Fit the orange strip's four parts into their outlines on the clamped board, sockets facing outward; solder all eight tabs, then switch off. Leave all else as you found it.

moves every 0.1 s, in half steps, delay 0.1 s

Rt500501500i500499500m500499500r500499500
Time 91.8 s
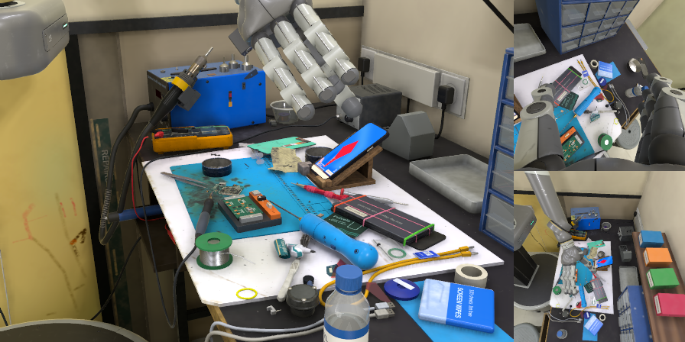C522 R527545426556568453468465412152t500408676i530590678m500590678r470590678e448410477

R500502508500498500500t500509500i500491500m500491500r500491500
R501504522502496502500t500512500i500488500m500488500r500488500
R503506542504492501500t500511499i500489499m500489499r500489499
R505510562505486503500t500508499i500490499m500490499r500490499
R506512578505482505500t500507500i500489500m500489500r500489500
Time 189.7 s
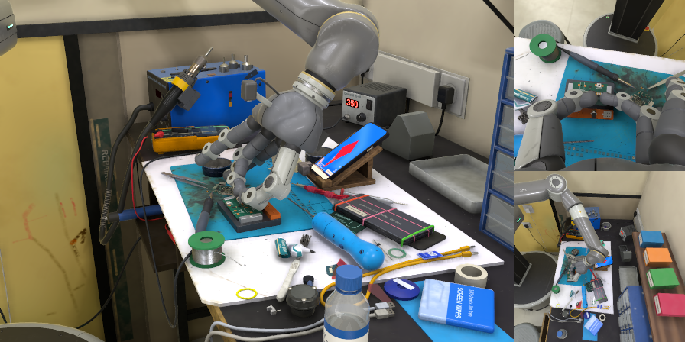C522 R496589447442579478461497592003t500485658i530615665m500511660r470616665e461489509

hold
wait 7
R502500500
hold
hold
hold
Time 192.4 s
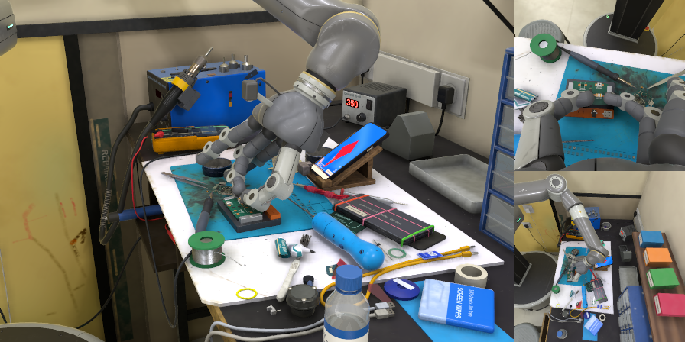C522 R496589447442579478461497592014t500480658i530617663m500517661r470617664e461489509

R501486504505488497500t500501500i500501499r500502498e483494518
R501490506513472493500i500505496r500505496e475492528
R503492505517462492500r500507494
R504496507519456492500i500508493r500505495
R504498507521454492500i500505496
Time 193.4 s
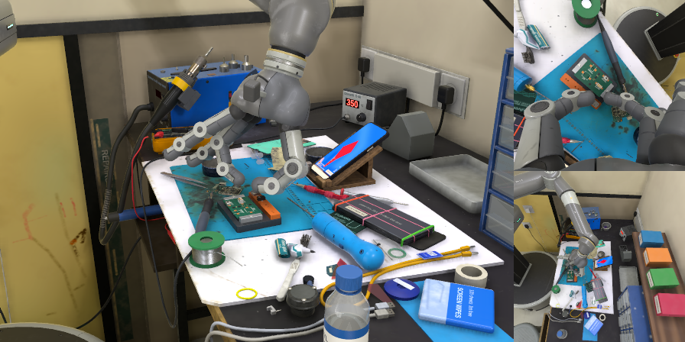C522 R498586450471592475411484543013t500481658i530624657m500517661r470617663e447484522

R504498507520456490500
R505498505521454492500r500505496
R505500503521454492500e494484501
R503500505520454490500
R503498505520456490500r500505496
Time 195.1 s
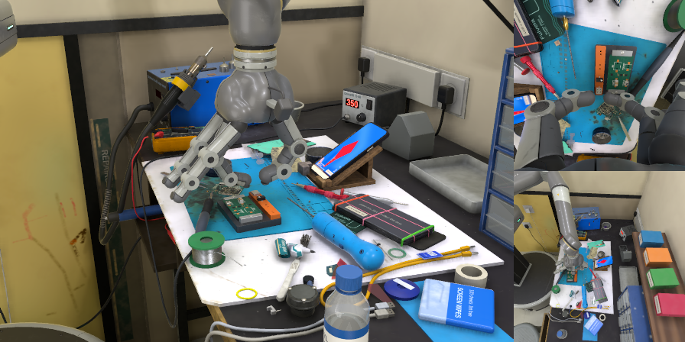C522 R501585453498600499407498464013t500481658i530625657m500517661r470623659e445474522

R500518500i500500501m500498499r500502498
R498516500t500501499i500497503m500498499r500501499
Rt500501500i500501498m500501500r500505496
R500502500
Rt500501501i500503497r500505496
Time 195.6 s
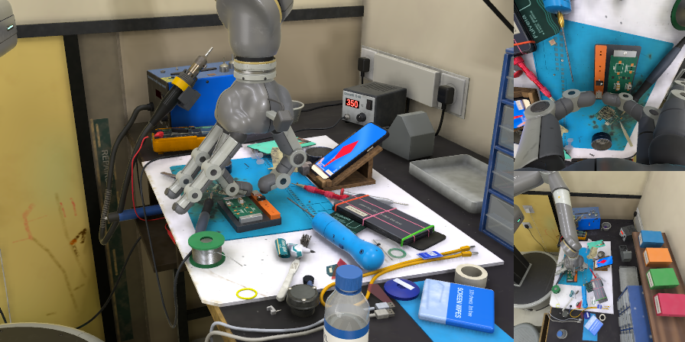C522 R501589453498600499407498464009t500482657i530622660m500514660r470620661e446476522

Ri500505496r500504496
Rr500502498
hold
Rt500504500i500501499m500496500
Rt500505500m500495500
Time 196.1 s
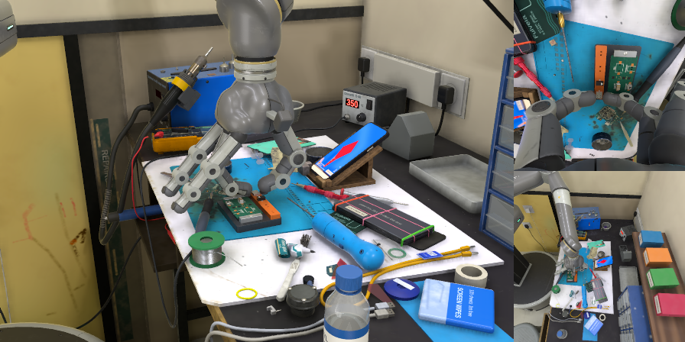C522 R501589453498600499407498464010t500483658i530625657m500516660r470624657e446476522

Rt500505500
Rt500504500m500495500
Rt500500499m500499499
Ri500497503m500498498r500496503
Rt500500498i500496504r500494505
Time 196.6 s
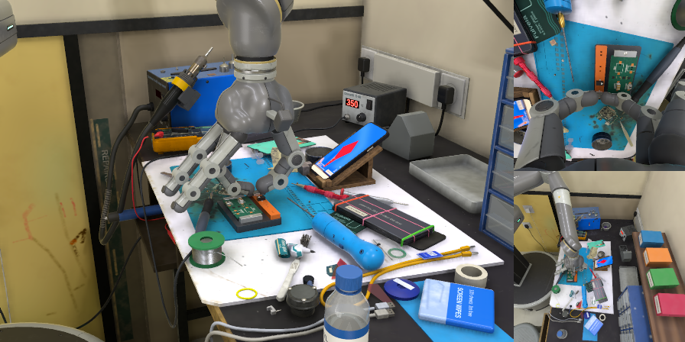C522 R501589453498600499407498464003t500486659i530625657m500512661r470625657e446476522

Rt500502499m500497499r500494505
Rr500495504
hold
hold
R500492500
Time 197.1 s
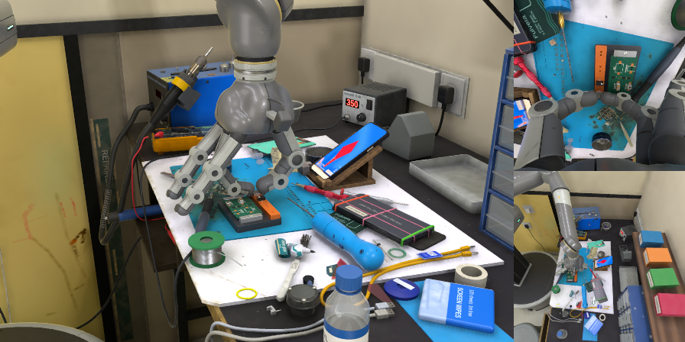C522 R501589453498600499407498464003t500485658i530619662m500512660r470617663e446476522

R499486496i500500499r500499501
R496486478
R492490459
R490496443e527506480
R489500439e530512477
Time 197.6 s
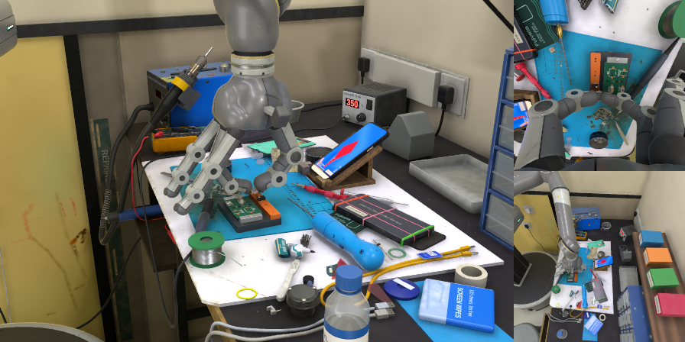C522 R500587449498600499407498464003t500486658i530615665m500512660r470616664e447475520

R493508458e523512483
R496514482e513510491
R499510496e504510499
Re500508502
R500500500
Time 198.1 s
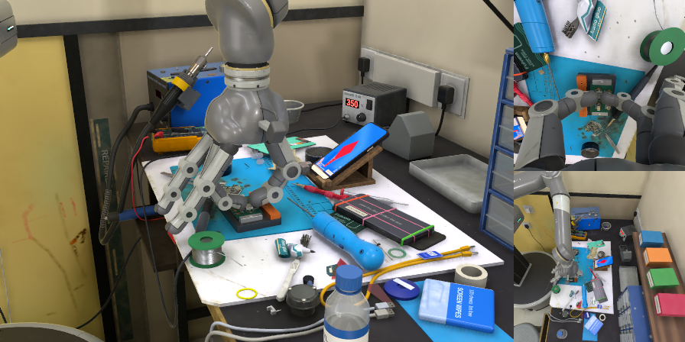C522 R499589439498600500407498464003t500486658i530614666m500512660r470616664e453478516

hold
hold
hold
R500500500500496500500
R502502500500492500500
hold
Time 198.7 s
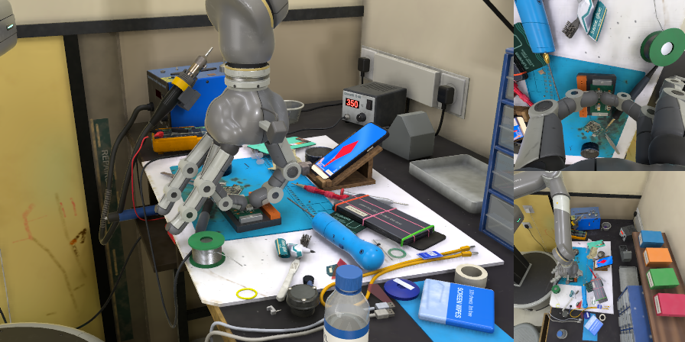C522 R499589439498600499407498463003t500486658i530614666m500512660r470616664e453478516

R500502500
R498504500
hold
hold
hold
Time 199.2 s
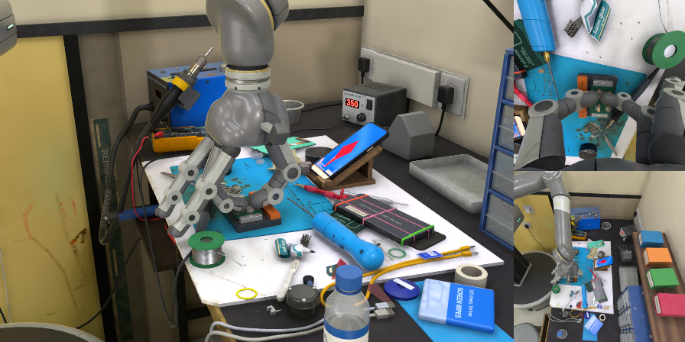C522 R499589440498600499408498461003t500486658i530614666m500512660r470616664e453479516

hold
Rt500501499i500503498m500499499
Rt500501500i500501500m500499500
Rt500498500m500502500
Rt500497500m500503500
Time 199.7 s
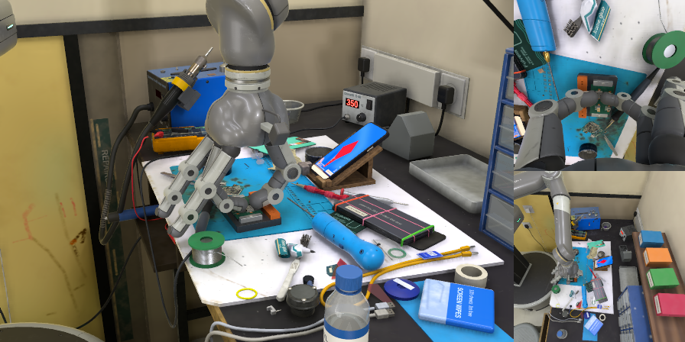C522 R499589440498600499408498461003t500486658i530615665m500512660r470616664e453479516

Rt500496500m500504500
Rt500496500
Rm500502500
Rt500497500
hold
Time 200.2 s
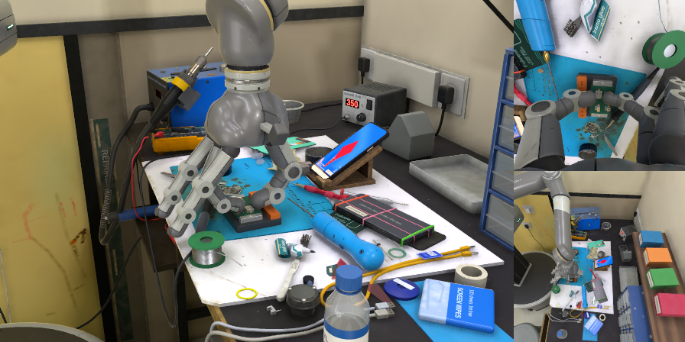C522 R499590440498600499408498461011t500482658i530614665m500516660r470616664e453479516

Rt500500501
R500494500
R500484500
R507480513t500501500i500503498r500503498
R517484533500504500500i500507495r500506495
R523492540500504498500i500508494r500506495
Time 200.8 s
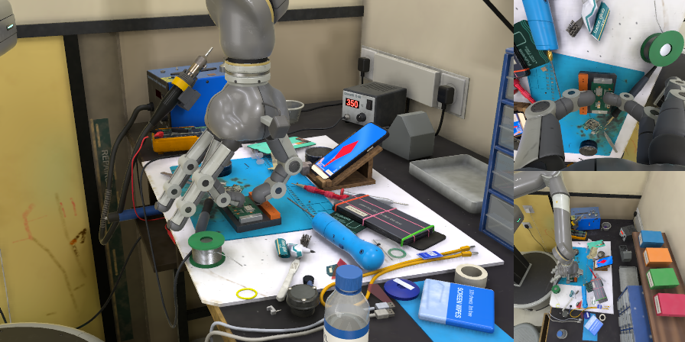C522 R499587441498600499408498461012t500481659i530615665m500516660r470617664e452477517

R519496533500504498500t500500499i500506495r500505495
R510498520i500504496r500504497
R504498509i500503497
hold
hold
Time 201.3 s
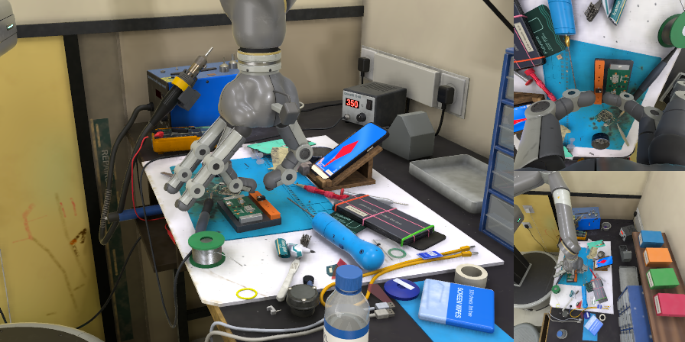C522 R503585448499600499407499464011t500481658i530623658m500516660r470624657e448475519

hold
hold
R500508500
R500514500
R500516500
R500514500
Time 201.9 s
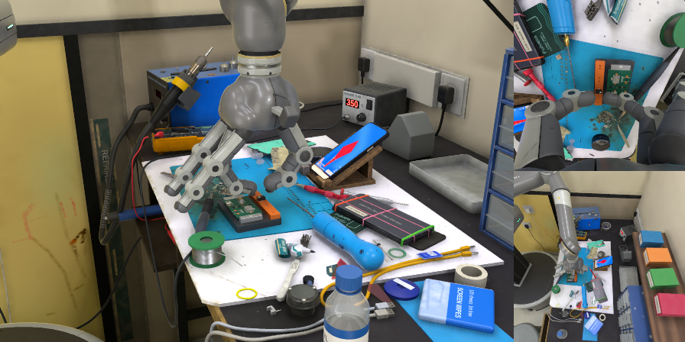C522 R503587448499600499407499463011t500481658i530625657m500516660r470624657e449476519

R500510500
hold
hold
hold
Rt500502500m500498500
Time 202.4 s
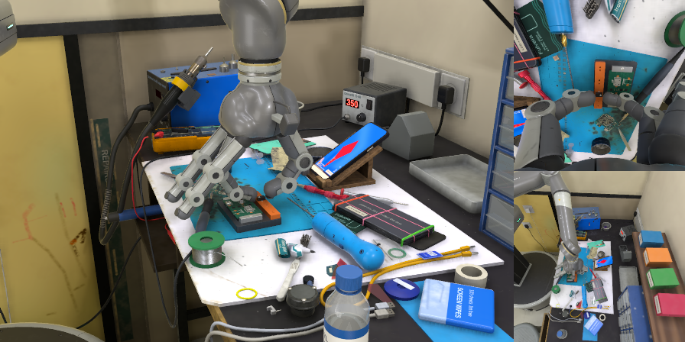C522 R503589448499600499407499464011t500481658i530625657m500516660r470624657e449477519

Rt500505500m500495500
hold
Rt500504500m500495500
Rt500499500m500499500
Rt500500499i500497503m500498499r500498501
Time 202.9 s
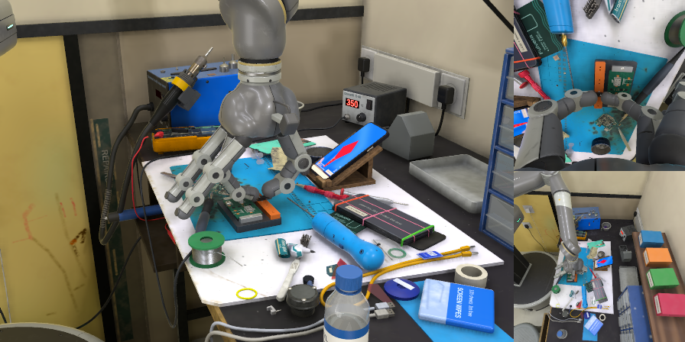C522 R503589448499600499407499463005t500485658i530625657m500512661r470624657e449477519

Ri500494505m500498498r500497503
Rt500502499i500493505m500497499r500495504
Ri500496503m500498499r500494505
Ri500497502r500497502
Ri500498502r500502498
